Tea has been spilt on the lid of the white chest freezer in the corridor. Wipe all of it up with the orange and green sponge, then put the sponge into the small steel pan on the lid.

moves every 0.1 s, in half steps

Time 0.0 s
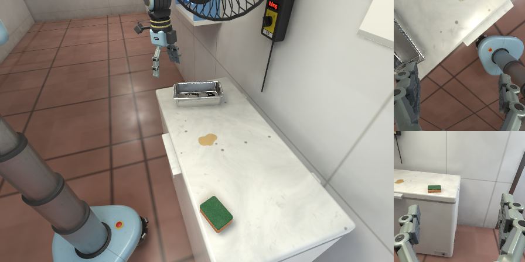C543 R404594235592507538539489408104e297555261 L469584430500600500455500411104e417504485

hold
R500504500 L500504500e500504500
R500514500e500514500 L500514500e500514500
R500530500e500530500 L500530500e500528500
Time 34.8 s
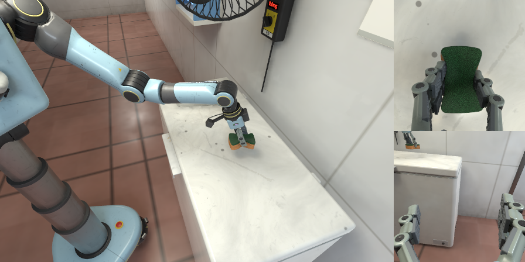C543 R404642235592507538539489408104e297604260 L540641392536593502497504400039e443591411

R502472501e500474500 L500498500e499474497
R500476500e500478500 Le499478497
R500480500e500482500 Le499482497
R500484500e500486500
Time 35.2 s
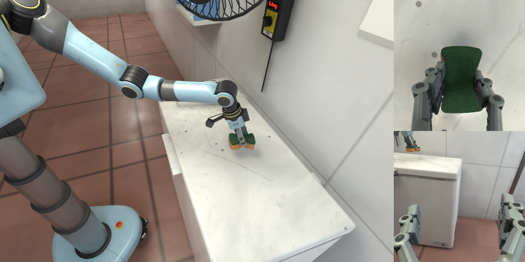C543 R404638235592507538539489408104e297599261 L540641392536593503497504400039e443586410

R499488502e500490500
hold
hold
hold
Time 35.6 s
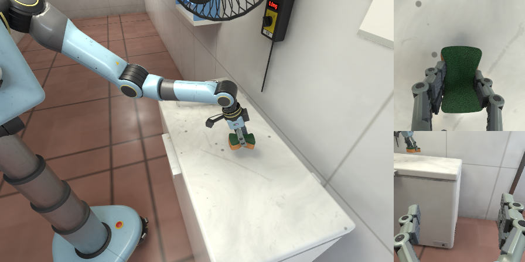C543 R404637236592507538539489408104e297598261 L540641392536593503497504400039e443585410

L500496500
hold
hold
L496512479500510500500
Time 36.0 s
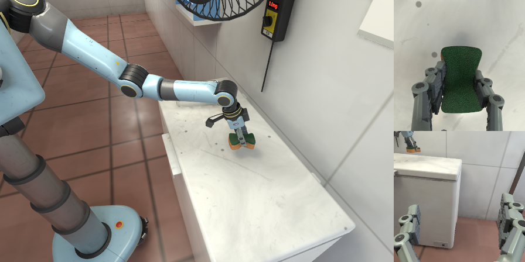C543 R404637236592507538539489408104e297598261 L540641392536593502497504400039e443585410

L495528456500520500500
L495550437501528503500
L496560437502528501500
L490564457500524500500
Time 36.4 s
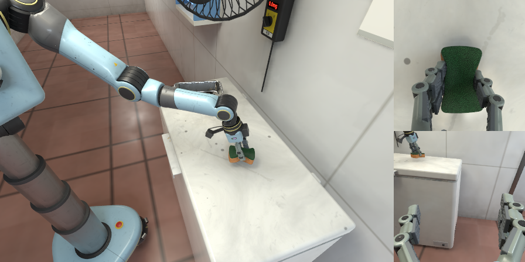C543 R404637235592507538539489408104e297598261 L539651380535594497478504402039e443584403

L478556484498518499500
L455534518498504499500
L428516541500492500500
L402512560502478501500
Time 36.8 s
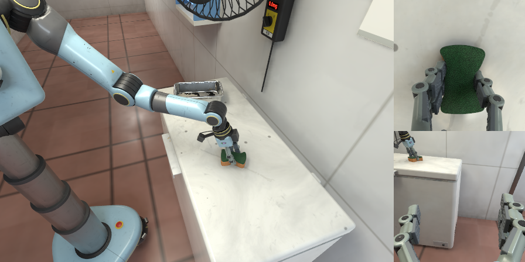C543 R404637235592507538539489408104e297598261 L529656384535593496477504403039e436592407

L395508568499470502500
L397508573499462502500
L408506582499456502500
R500500500 L438506598501454503500
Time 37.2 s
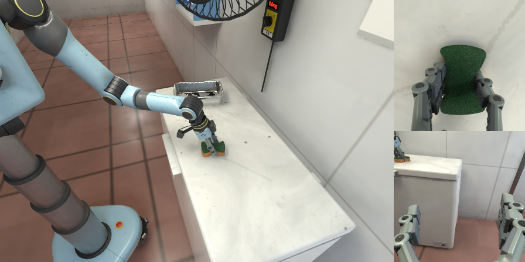C543 R404637235592507538539489408104e297598261 L511657398536593505504504400039e418603423

L469506613501454503500
L481506620501460503500
R502498501 L475504618501468503500
L458492604501480503500
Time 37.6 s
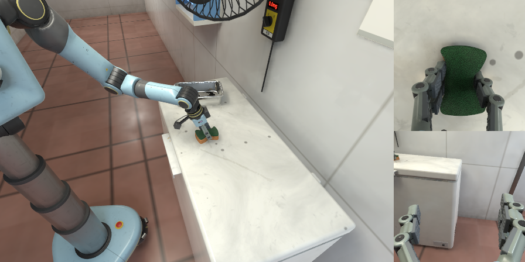C543 R404637235592507538539489408104e297598261 L506657420533593513528504404039e414601440

L442476584501490503500
L431452555
L424436526499498502500
L408440502498500504500
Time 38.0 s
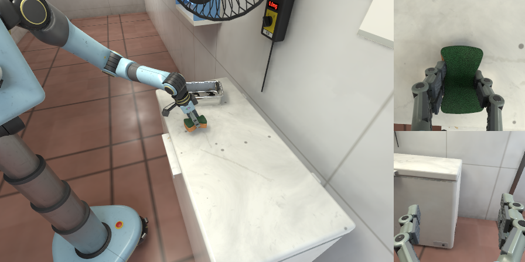C543 R404637236592507538539489408104e298598261 L493647430532594514531504405039e407592460

R500500500 L393458486499500506500
L381478479499500508500
L377492473498498510500
L375500472495498511500
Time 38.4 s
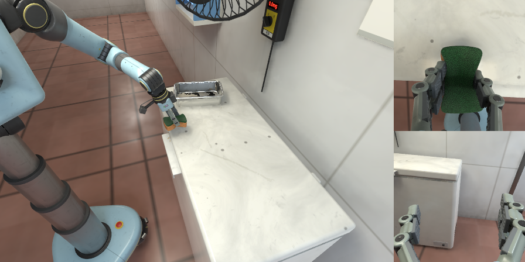C543 R404637236592507538539489408104e297598261 L470643425528595513531504405039e398584473

L377506471495500511500
L391526475494500519500
L413550480493498525500
L451566488494498524500
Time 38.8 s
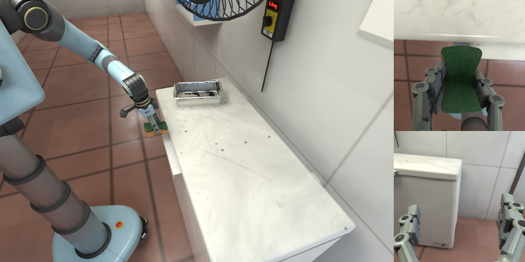C543 R404637236592507538539489408104e297598261 L450650421516598510531504405039e387586473

L486566496496500515500
L517546501
L534524502
L537508490
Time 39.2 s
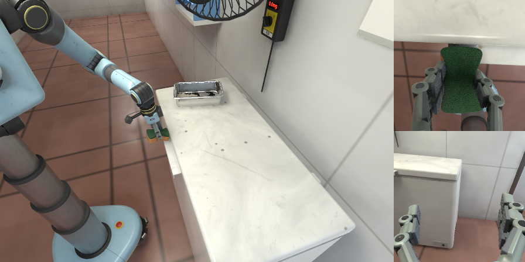C543 R404637236592507538539489408104e297598261 L453658420511599508530504405039e385593467

L533502473
L528498455
L525494443
L514480443500500496500
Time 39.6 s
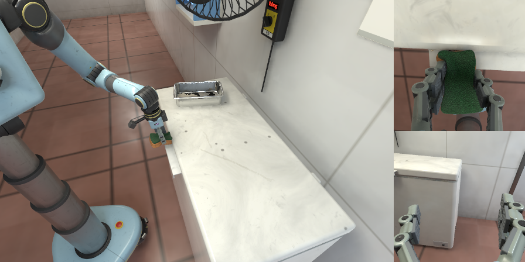C543 R404637236592507538539489408104e297598261 L458658412511599508530505405039e387601455

L505462448502500490500
L504444456505500483500
L508434462508500475500
L517438475507500473500
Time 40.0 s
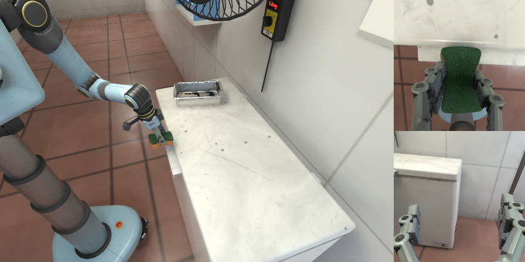C543 R404637236592507538539489408104e297598261 L459647403523597512530504405039e384607444

L523452486507500475500
L519474497504500485500
hold
hold
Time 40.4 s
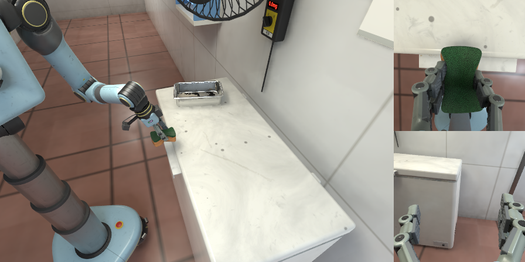C543 R404637236592507538539489408104e297598261 L462642402532594514531504405039e382609439

hold
L483506514499500506500
L466516533496500514500
L449532557493500521500
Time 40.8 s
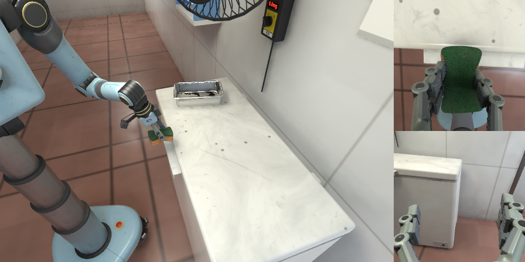C543 R404637235592507538539489408104e297598261 L458644406527595513531504405039e382607444

L442548573491500527500
L452562577492500525500
L469566572494500519500
L496552555
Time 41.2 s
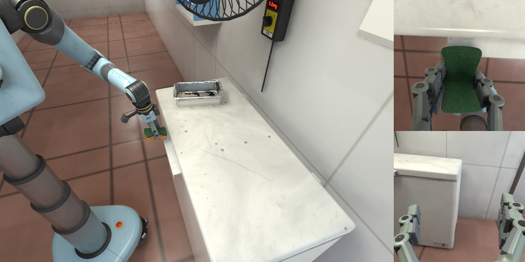C543 R404637236592507538539489408104e297598261 L450656420513599509530504405039e384593467

L516532538498500506500
L529514514499500502500
L531504498
R500500500 L527498479
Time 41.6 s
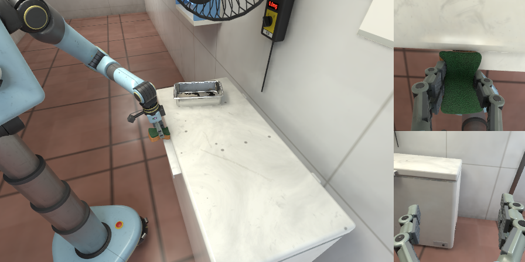C543 R404637236592507538539489408104e297598261 L455659423511599508531504405039e387591469

L521492466501500498500
L511476470502500494500
L504456485502500490500
L506434507505498483500
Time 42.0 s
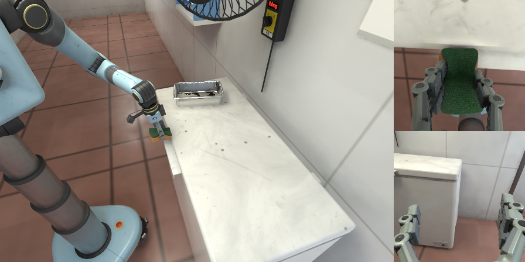C543 R404637235592507538539489408104e297598261 L457653418515598509531504405039e388595464

L516424524508492477500
L537430544509478480500
L560446563506464485500
L577460574505452489500
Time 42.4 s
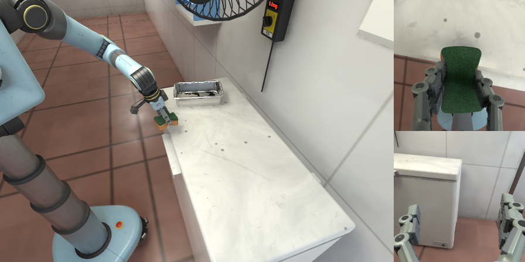C543 R404637235592507538539489408104e297598261 L465640428524595518548505412039e396582475

L579468575506448492500
L563476562505456493500
L545482543504470495500
L523490523502484496500
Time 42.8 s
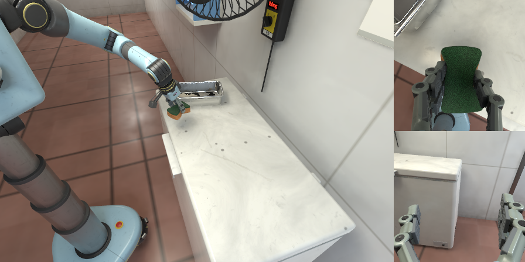C543 R404637236592507538539489408104e297598261 L477636439522594527570504429039e406574478

L509496508
hold
hold
hold
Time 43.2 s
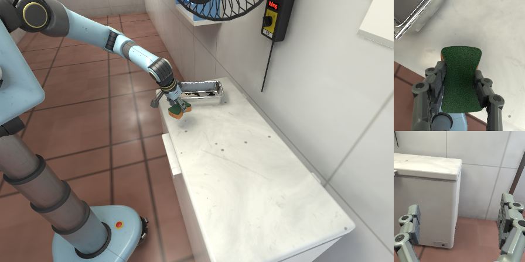C543 R404637236592507538539489408104e297598261 L477636440522594528571504430039e407574478

L509498519500492500500
L519496541497480501500
L536496572497464501500
L547494594497454503500
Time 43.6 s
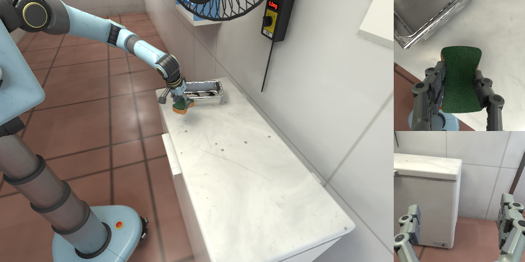C543 R404637236592507538539489408104e297598261 L482635450517594530582504443039e410568480

L556492609497448503500
L558488614497444501500
L559488617501442498500
L559490617505442498500
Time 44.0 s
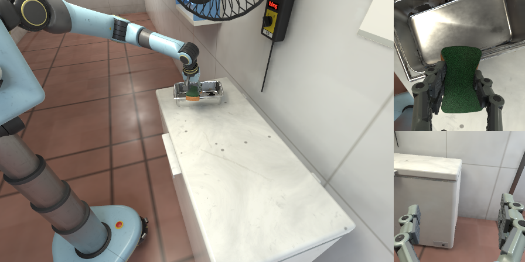C543 R404637236592507538539489408104e297598261 L494633473504595532597504478039e416564479

L558498614507446499500
L552514603507450499500
L535546570505466498500
L518576534504482500500
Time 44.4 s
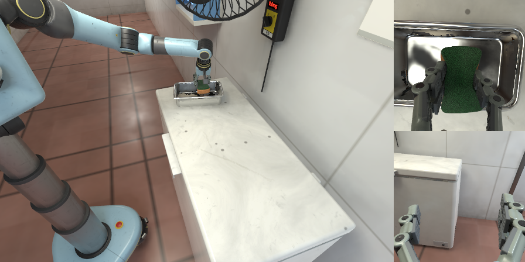C543 R404637236592507538539489408104e297598261 L502639490493594534600504508039e426571467

L505584509
L503570499
L503554499
L503540499
